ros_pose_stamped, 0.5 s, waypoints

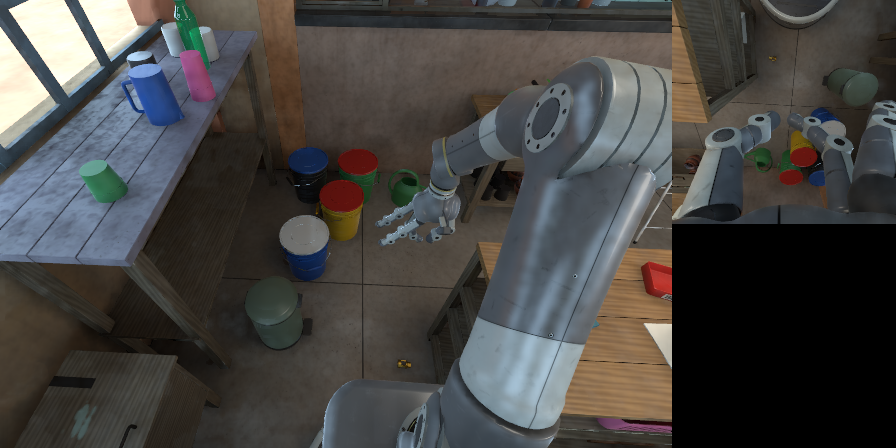R 569 -49 1029, 0 0 -100, -3 100 0, 8, tips 0 -17 176, 30 119 162, 0 14 178, -30 125 157. Base. Head 4 50. Camera 17 162 1724, 64 4 -77, 7 -100 0
pose: {position: {x: 0.5694, y: -0.0485, z: 1.0291}, orientation: {x: 0.014, y: -1.000, z: 0.000, w: 0.001}}
gripper: {position: 0.0083}
thumb: {thumb_x: 0.0000, thumb_y: -0.0172, thumb_z: 0.1758}
index: {index_x: 0.0303, index_y: 0.1188, index_z: 0.1621}
middle: {middle_x: 0.0000, middle_y: 0.0144, middle_z: 0.1780}
ring: {ring_x: -0.0303, ring_y: 0.1249, ring_z: 0.1568}
base: {forward: 0.0000, left: 0.0000, turn_left: 0.000}
head: {pan: 0.070, tilt: 0.874}

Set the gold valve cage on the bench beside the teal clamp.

pose: {position: {x: 0.5696, y: -0.0475, z: 1.0291}, orientation: {x: 0.014, y: -1.000, z: 0.001, w: 0.000}}
gripper: {position: 0.0088}
thumb: {thumb_x: 0.0000, thumb_y: -0.0171, thumb_z: 0.1759}
index: {index_x: 0.0303, index_y: 0.1243, index_z: 0.1565}
middle: {middle_x: 0.0000, middle_y: 0.0148, middle_z: 0.1781}
ring: {ring_x: -0.0303, ring_y: 0.1248, ring_z: 0.1569}
base: {forward: 0.0344, left: -0.0031, turn_left: -0.188}
